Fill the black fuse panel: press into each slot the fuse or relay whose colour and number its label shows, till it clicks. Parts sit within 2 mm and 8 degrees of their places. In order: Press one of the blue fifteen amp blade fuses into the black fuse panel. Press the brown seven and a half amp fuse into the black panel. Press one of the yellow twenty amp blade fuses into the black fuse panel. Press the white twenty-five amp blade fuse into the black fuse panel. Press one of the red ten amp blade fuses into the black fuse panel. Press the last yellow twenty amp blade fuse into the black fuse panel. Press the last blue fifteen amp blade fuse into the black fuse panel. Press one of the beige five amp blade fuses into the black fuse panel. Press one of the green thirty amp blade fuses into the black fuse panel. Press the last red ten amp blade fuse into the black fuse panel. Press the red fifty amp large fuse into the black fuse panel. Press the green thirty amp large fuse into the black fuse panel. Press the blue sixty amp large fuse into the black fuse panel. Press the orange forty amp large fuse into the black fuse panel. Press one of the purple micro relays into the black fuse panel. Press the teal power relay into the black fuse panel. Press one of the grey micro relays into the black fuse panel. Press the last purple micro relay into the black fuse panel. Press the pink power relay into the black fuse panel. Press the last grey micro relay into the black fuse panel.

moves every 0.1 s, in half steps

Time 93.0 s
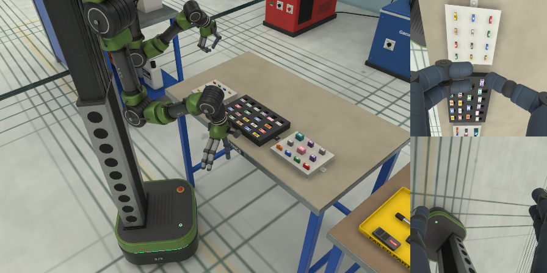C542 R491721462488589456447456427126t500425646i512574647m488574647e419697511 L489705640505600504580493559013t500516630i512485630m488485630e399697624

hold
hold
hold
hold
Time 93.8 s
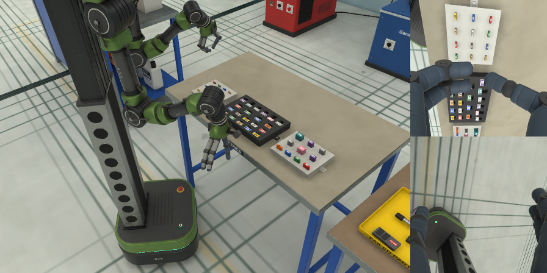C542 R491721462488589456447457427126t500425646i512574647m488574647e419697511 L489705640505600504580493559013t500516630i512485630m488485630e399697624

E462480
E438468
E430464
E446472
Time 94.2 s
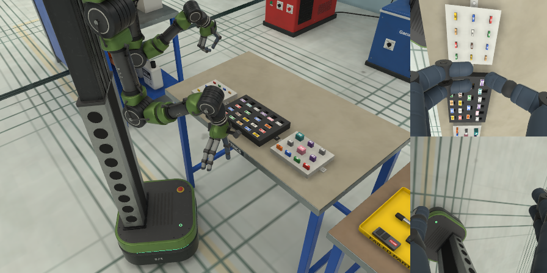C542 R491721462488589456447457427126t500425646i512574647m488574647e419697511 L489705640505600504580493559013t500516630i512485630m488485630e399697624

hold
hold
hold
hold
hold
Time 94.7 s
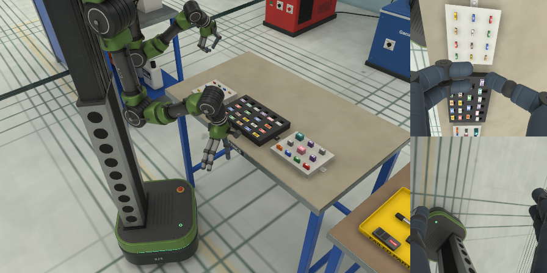C542 R491721462488589456447457427126t500425646i512574647m488574647e419697511 L489705640505600504580493559013t500516630i512485630m488485630e399697624

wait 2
R497504501 L497504501
R497516501e500518500 L497516501e500518500
R497534501e500536500 L497534501e500536500
R497552501e500552500 L497552501e500552500
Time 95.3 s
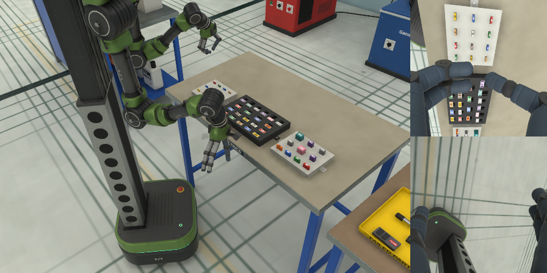C542 R491724462488589456447457427126t500425646i512574647m488574647e418699511 L489708640505600504580493559013t500516630i512485630m488485630e399699624

R498566499e497558501 L498566499e496558500
R498568499e497560501 L498568499e494558500
R498564499e497560501 L498566499e496558500
R497558501e500558500 L497560501e500558500
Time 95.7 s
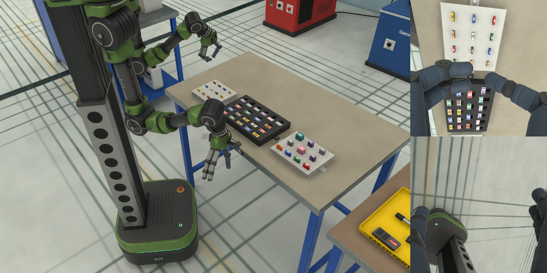C542 R491734462488589456447456427126t500425646i512574647m488574647e418708511 L489718640505600504580493559013t500516630i512485630m488485630e398708624

R497556501e500558500 L497556501e502558501
R497556501e500558500 L497556501e500558500
R498554499e501558498 L497554501e502558501
R498556499e500558500 L498556499e502558501
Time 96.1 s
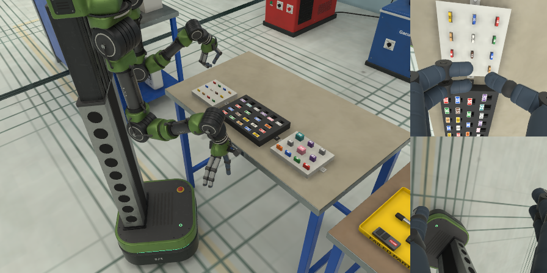C542 R491742462488589456447456427126t500425646i512574647m488574647e418717511 L489726640505600504580493559013t500516630i512485630m488485630e398717624

R498556499e500558500 L498556499e502558501
R497554501e503558499 L498554499e502558501
R497544501e505558498 L497546501e508558501
R497528501e505544498 L497530501e510544502
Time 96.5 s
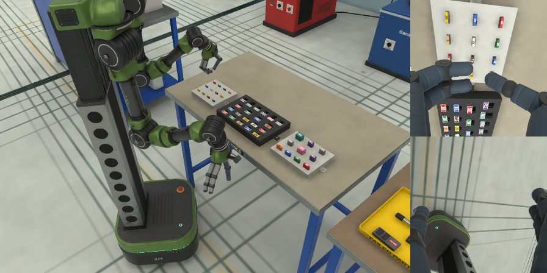C542 R491751462488589456447457427126t500425646i512574647m488574647e418726511 L489735640505600504580493559013t500516630i512485630m488485630e398726624

hold
hold
hold
hold
L510518502
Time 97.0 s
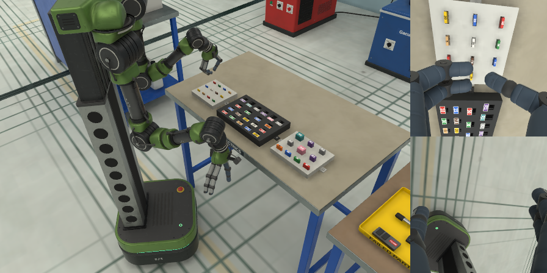C542 R491752462488589456447457427126t500425646i512574647m488574647e418729511 L489737640505600504580493559013t500516630i512485630m488485630e399729624

L525538501
L548568503
R500500500 L563592503
L570608503
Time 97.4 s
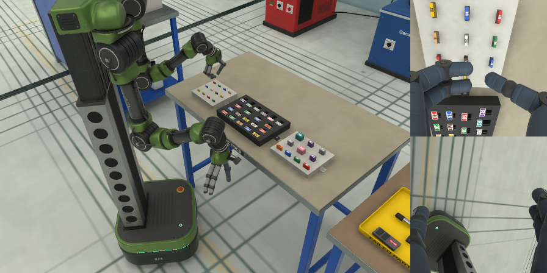C542 R491752462488589456447457427126t500425646i512574647m488574647e419729511 L495745640505600504580494559013t500516630i512485630m488485630e401729624

L565610503501498498500
L546598503
L525580501
L508552501
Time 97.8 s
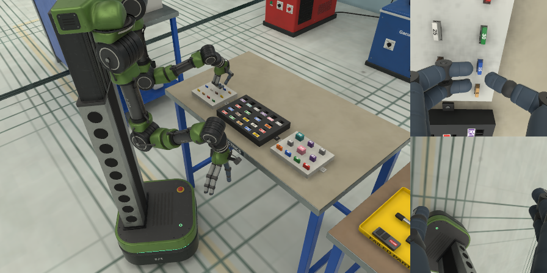C542 R491752462488589456447457427126t500425646i512574647m488574647e419729511 L503761640505600504580494560013t500516630i512485630m488485630e403729624

L502528501
hold
hold
hold
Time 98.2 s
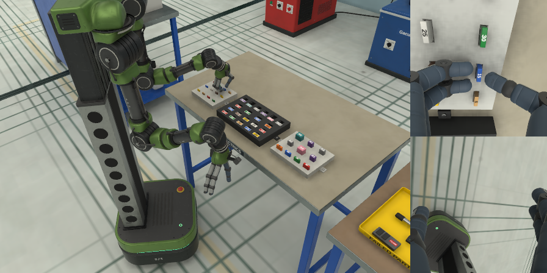C542 R491752462488589456447457427126t500425646i512574647m488574647e419729511 L504764640506600504580493560013t500516630i512485630m488485630e402729624

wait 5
L499498502
hold
hold
hold
L498500499
Lt500496500i500504500m500504500
Lt500495500i500505500m500505500
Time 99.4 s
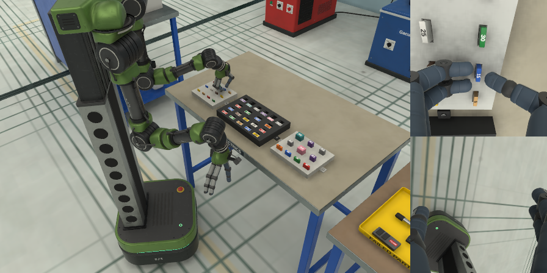C542 R491752462488589456447457427126t500425646i512574647m488574647e419729511 L504764640506600504580493560012t500515630i512486630m488486630e403729624

Lt500495500
Lt500495500i500505500m500505500
Lt500495500i500505500m500505500
Lt500495500i500505500m500505500
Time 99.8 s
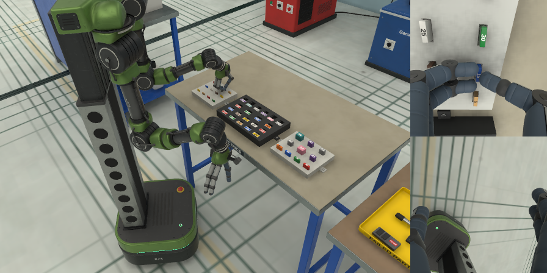C542 R491752462488589456447457427126t500425646i512574647m488574647e419729511 L504764640506600504580493560000t500509630i512492631m488492631e403729624

Lt500499499i500500499m500500499
Lt500498497i500501498m500501498
Lt500499498
Lt500498499i500502500m500502500
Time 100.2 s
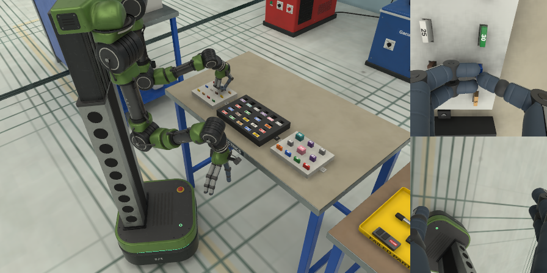C542 R491753462488589456447457427126t500425646i512574647m488574647e419729511 L504764640506600504580493560000t500507628i512493630m488493630e403729624

L497494501
L498476499
L498456495i500502499m500502499
L504438474t500497499
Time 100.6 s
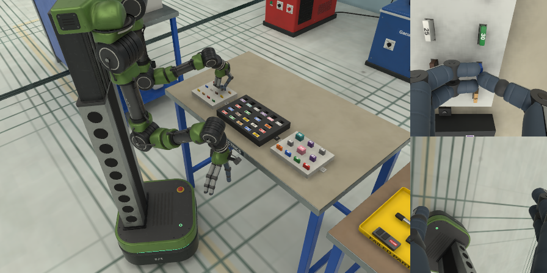C542 R491752462488589456447457427126t500425646i512574647m488574647e419729511 L504762640506600504580493560000t500507629i512493630m488493630e403729624

L508434445
L516450408505500493500
L522470376509500486500
L523488355513500482500
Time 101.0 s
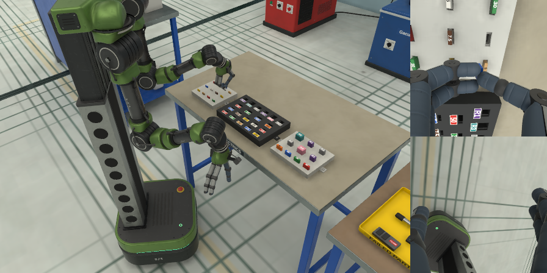C542 R491752462488589456447456427126t500425646i512574647m488574647e419729511 L505754632507600505579491560000t500507629i512493630m488493630e407729624

L524494347517502479500
L524498342517502479500
L523502348515502478500
L519516377
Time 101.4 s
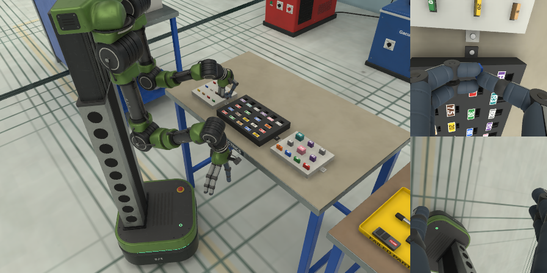C542 R491752462488589456447456427126t500425646i512574647m488574647e419729511 L510753605519597515578475558000t500507629i512493630m488493630e411729622

L512530412
L506528451501500496500
hold
hold
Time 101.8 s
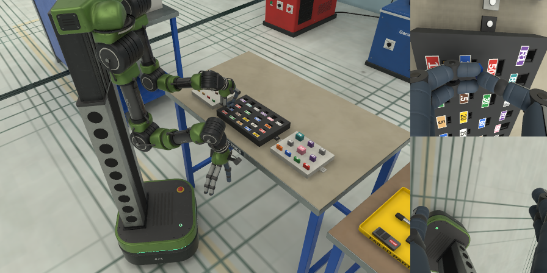C542 R491753462488589456447457427126t500425646i512574647m488574647e419729511 L512757594523596518577471557000t500507629i512493630m488493630e415729619

hold
hold
L499500502501500496500
L499502502503500493500
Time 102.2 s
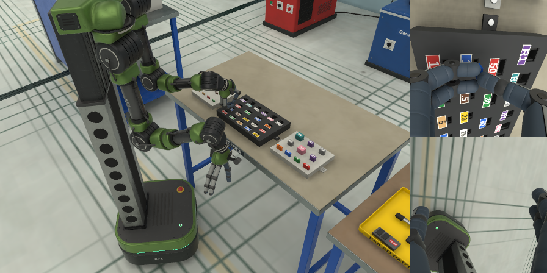C542 R491753462488589456447457427126t500425646i512574647m488574647e419729511 L512757594524595518576470557000t500507629i512493630m488493630e415729619

L499508502503500493500
L497514501
L497522503
L495530502
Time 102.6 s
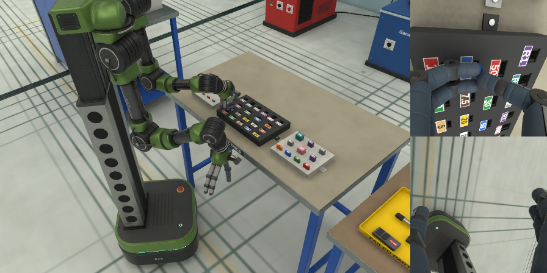C542 R491753462488589456447457427126t500425646i512574647m488574647e419729511 L512760594526595519576467557000t500507629i512493630m488493630e413729620

L494536504
L494542504
L492546505
L492548505
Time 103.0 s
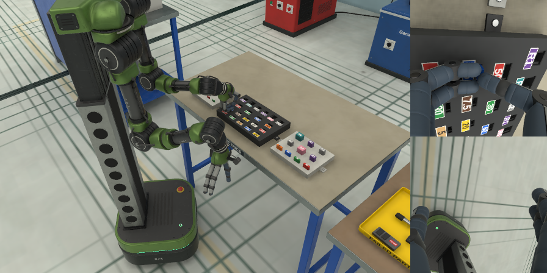C542 R491752462488589456447457427126t500425646i512574647m488574647e419729511 L512762594528594519575466557000t500508628i512494629m488494630e413729620

hold
hold
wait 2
L496522505t500498500
L499504504t500500501
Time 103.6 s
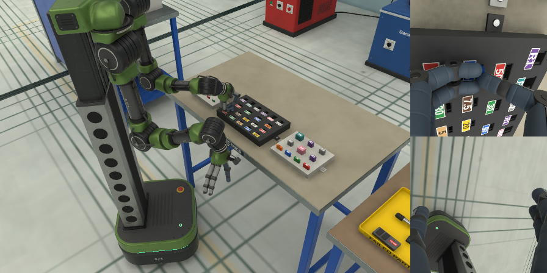C542 R491753462488589456447457427126t500425646i512574647m488574647e419729511 L512762594528594518575467557000t500509627i512495629m488495629e413729621

L499482504t500501500i500498500m500498500
L496462511t500503500i500496500m500496500
L480454542496500505500t500504500i500495500m500495500
L461460575492500510500t500504501i500493501m500493501
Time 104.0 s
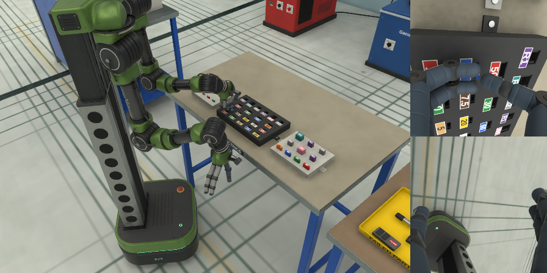C542 R492753462488589456447456427126t500425646i512574647m488574647e419729511 L512758595526595519576468557002t500512627i512492628m488492629e413729621

L443478605488500515500t500504501i500494501m500494501
L438494620487500518500t500503501i500495501m500495501
L435502627486500520500t500502501i500497501
R499500502 L437506628486500520500t500501501
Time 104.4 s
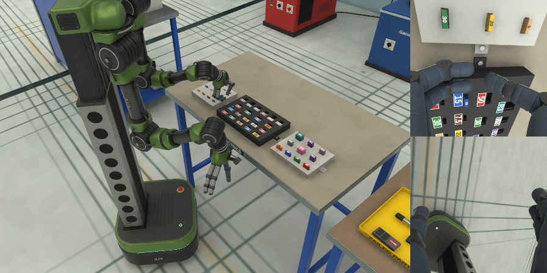C542 R491752462488589456447457427126t500425646i512574647m488574647e419729511 L503756612517598512578479559012t500515629i512486630m488486630e403729626

L439514622487500518500
L443522611487500517500
L457536580491500514500
L473542548
